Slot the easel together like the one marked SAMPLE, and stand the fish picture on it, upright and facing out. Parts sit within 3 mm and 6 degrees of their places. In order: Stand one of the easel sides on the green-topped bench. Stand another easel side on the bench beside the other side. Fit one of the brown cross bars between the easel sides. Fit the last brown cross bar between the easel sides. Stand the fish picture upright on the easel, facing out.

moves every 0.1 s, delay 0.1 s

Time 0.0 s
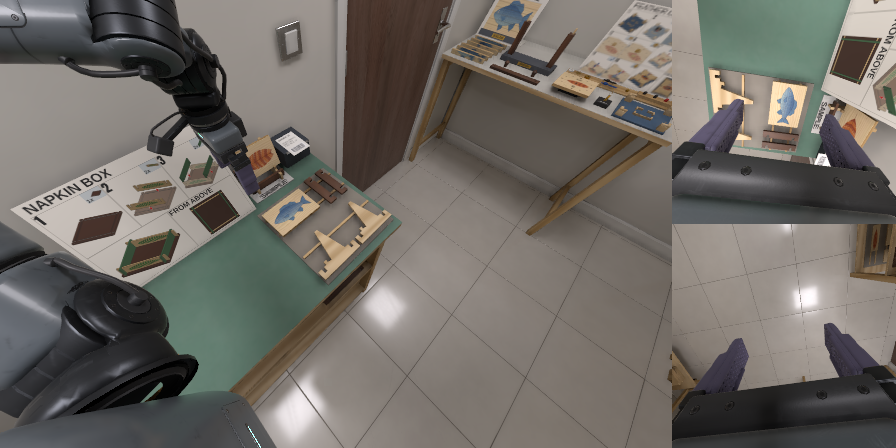C558 R633588232500600500430500572094e588518172 L448594336500600500430500572094e385512295 E546558

hold
R500499500 L500499500
R500496500e500496500 L500496500e500496500
R500491500e500491500 L500491500e500491500
R500487500e500487500 L500487500e500487500
R500484500e500484500 L500484500e500484501
R500481500e500481500 L500481500e500481500
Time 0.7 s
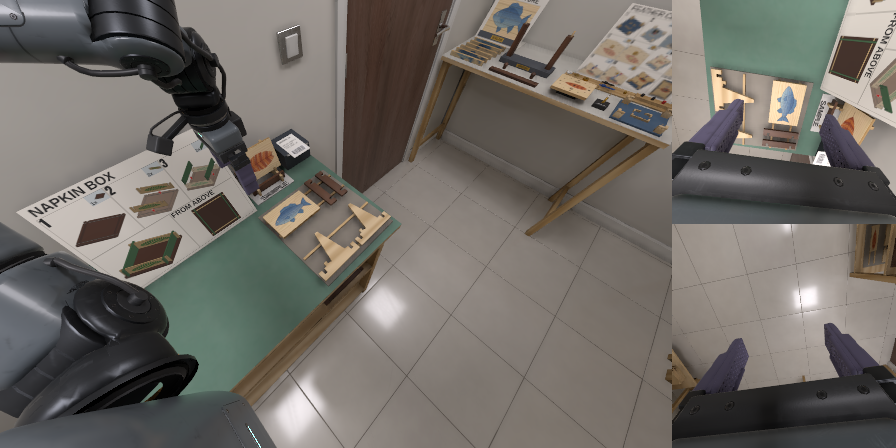C558 R634586231500600500431500572094e589516172 L450591337500600500431500572094e387510297 E546558

R500477500e499479501 L500477500e501479499
R500475500e498478502 L500475500e501478498
R500477500e499479501 L500477500e501479499
R500480500e500480500 L500480500e500480500
R500481500e500481500 L500481500e500480500
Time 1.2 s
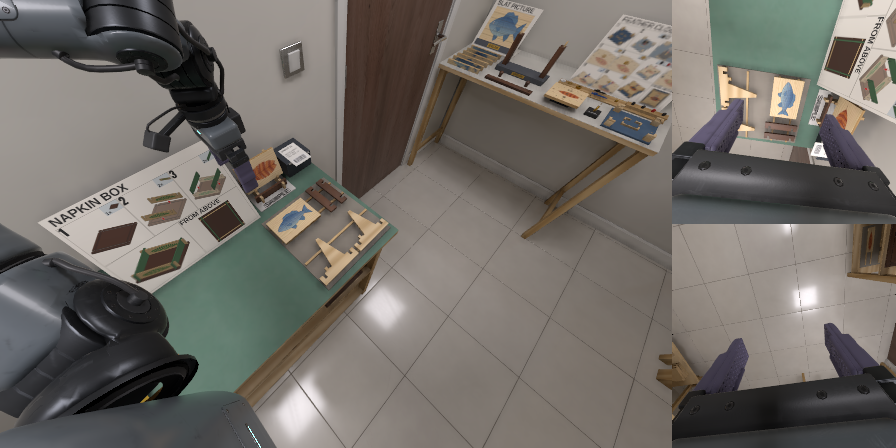C559 R636583235500600500430500571094e592514176 L450588338500600500430500571094e388508295 E546558

R500482500e501481500 L500482500e500481501
R500481500e500481500 L500481500e500481501
R500481500e500481500 L500481500e500481501
R500480500e500480501 L500480500e500480500
R500480500e500480500 L500481500e500480500
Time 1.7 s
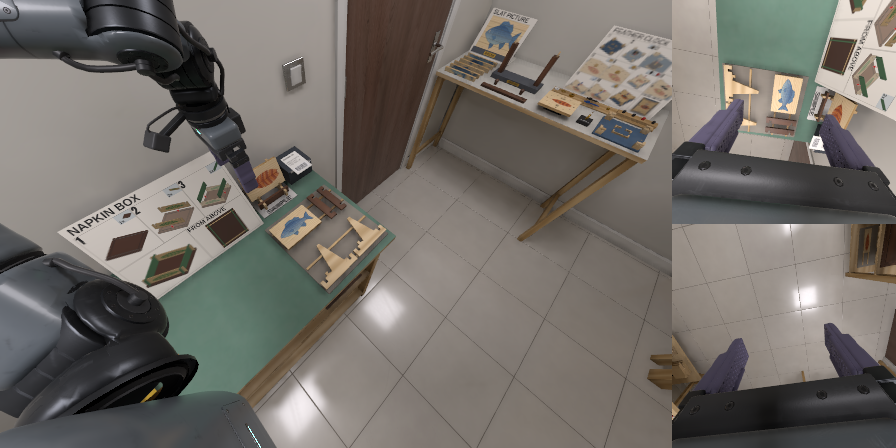C558 R633584233500600500431500572094e588515174 L448590338500600500431500572094e386510296 E546558

R500479500e500480500 L500480500e500479500
R500480500e500480500 L500480500e500480500
R500481500e500481500 L500480500e500481500
R500482500e500481500 L500481500e500481500
R501482500e500481500 L500482500e500481501
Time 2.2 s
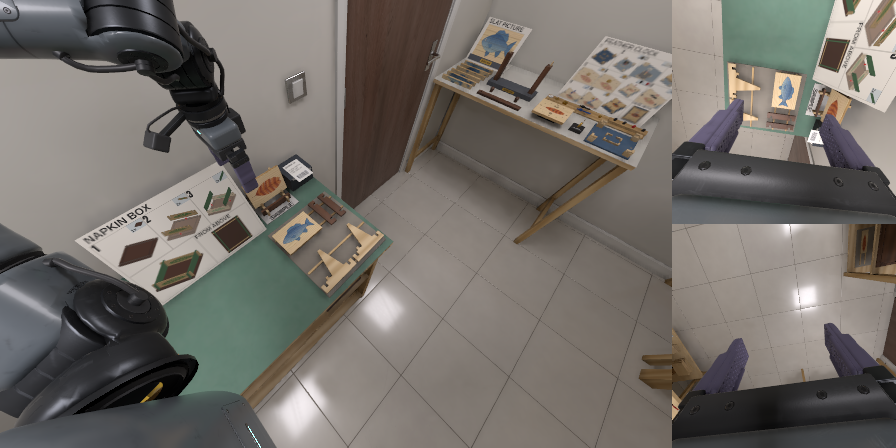C559 R630583229500600500431500572094e585514171 L446589335500600500431500572094e384509294 E546558

R500480500e500480501 L500480500e500480500
R500480500e500480500 L500480500e500480500
R500479501e500480500 L500480500e500480500
R500481500e501480500 L500481500e500480501
R500479500e500479500 L500479500e500479500
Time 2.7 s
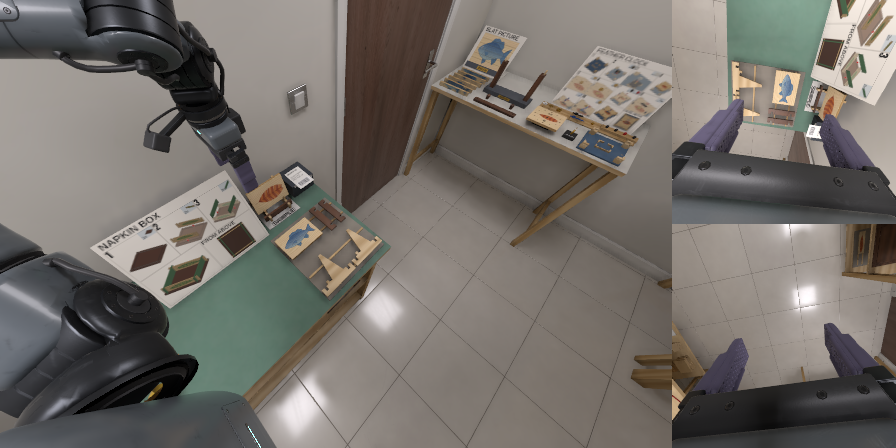C559 R632586232500600500430500571094e587516173 L447591336500600500430500572094e385511294 E546558

R500479500e500479500 L500479500e500479500
R500479500e500479500 L500479500e500479500
R500479500e500479500 L500479500e500479500
R500480500e500480500 L500480500e500480500
R500480500e500480500 L500480500e500480500
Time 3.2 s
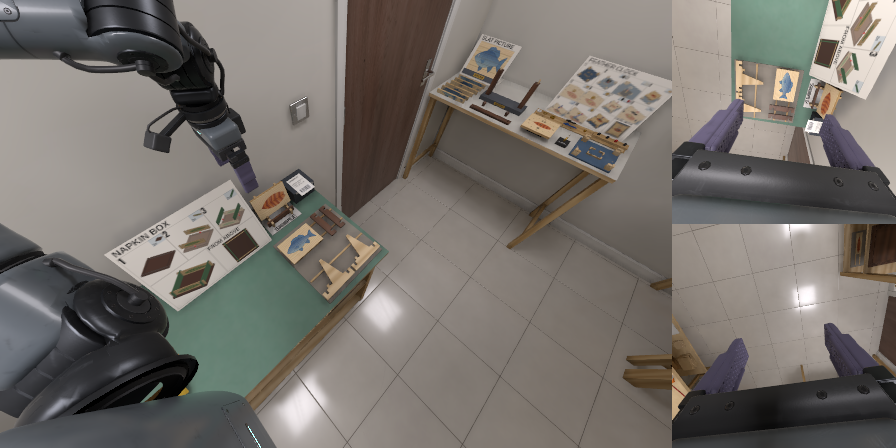C559 R635585233500600500430500571094e590516174 L449591337500600500430500572094e387510295 E546558

R500480500e500480500 L500480500e500480500
R500480500e500480500 L500480500e500480500
R500482500e501481500 L500482500e500481501
R500486500e502482498 L500486500e499482503
R500490500e502486498 L500490500e499487503
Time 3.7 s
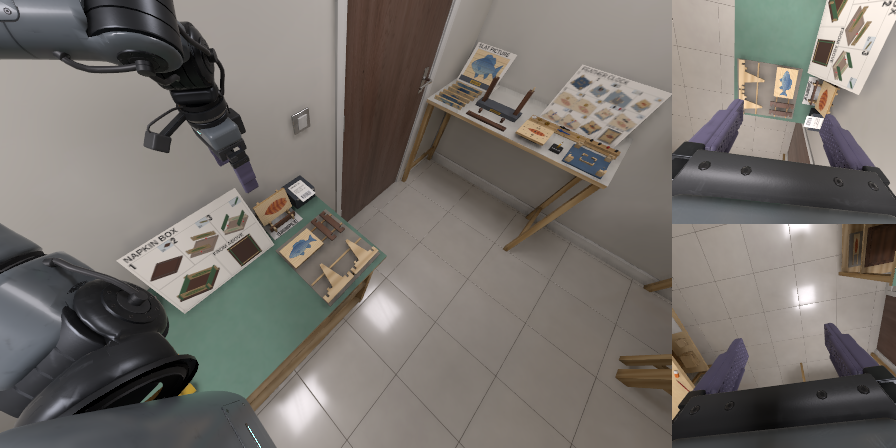C559 R636585232500600500430500571094e591516173 L450591336500600500430500571094e388510293 E546558

R500494500e500493500 L500494500e500493501
hold
hold
hold
hold
hold
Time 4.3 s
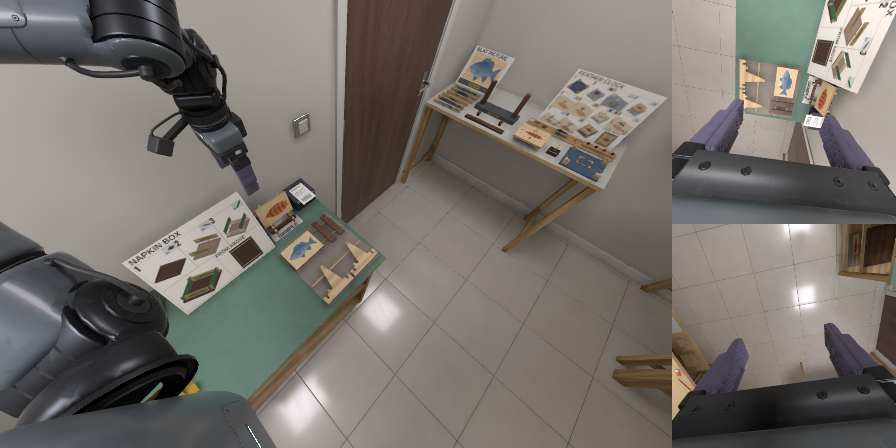C558 R635590233500600500431500573094e590520174 L451596340500600500431500573094e388514299 E546558

B501499502
B503498507
B505497514
B507495521
B510494528
B512492534
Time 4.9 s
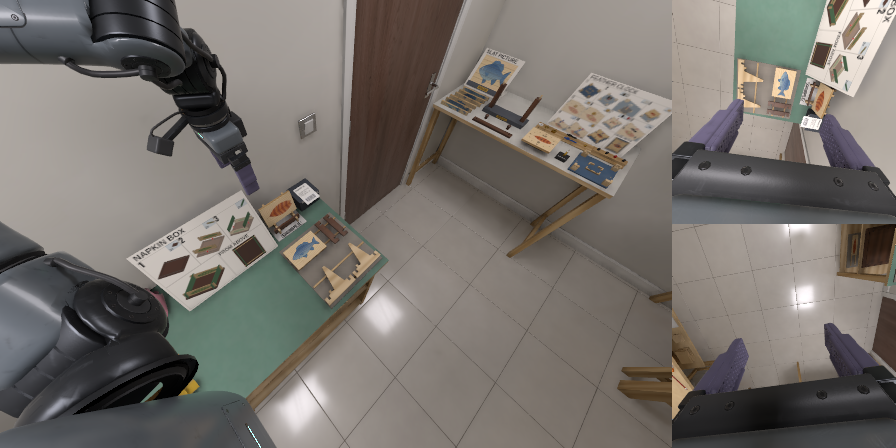C558 R633585233500600500429500570094e590515173 L446591334500600500429500571094e385509292 E546558

B514491539
B516489545
B519488551
B521487556
B522487560
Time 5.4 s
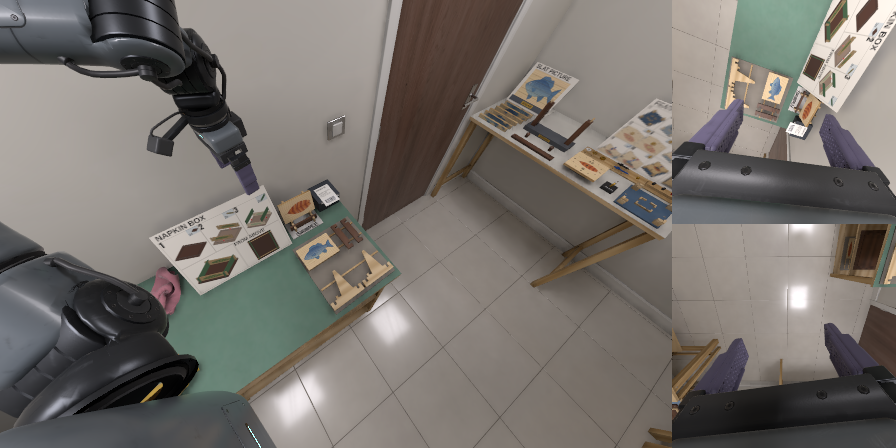C557 R637585240500600500428500569094e595515179 L449591338500600500428500569094e388509295 E546558

B524486565
B525485569
B527484572
B528483575
B529482578
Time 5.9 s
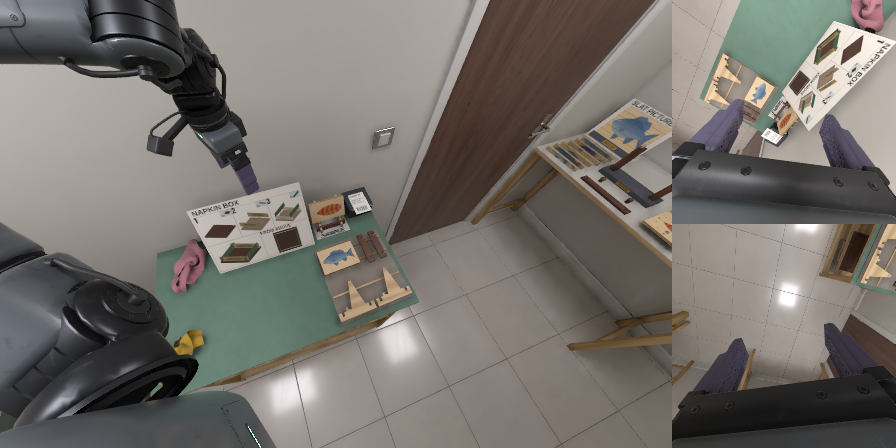C559 R631589236500600500428500569094e588518176 L442595334500600500428500569094e381513291 E546558

B529482580
B530482581
B531482582
B531482583
B531483583
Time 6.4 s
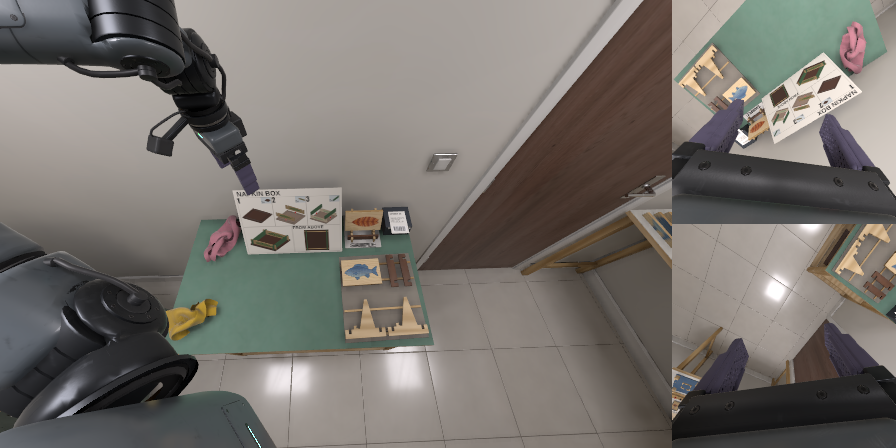C557 R638585240500600500428500569094e595514179 L449590338501600500428500569094e388509294 E546558

B530483582
B530482581
B529482579
B528483576
B527484573
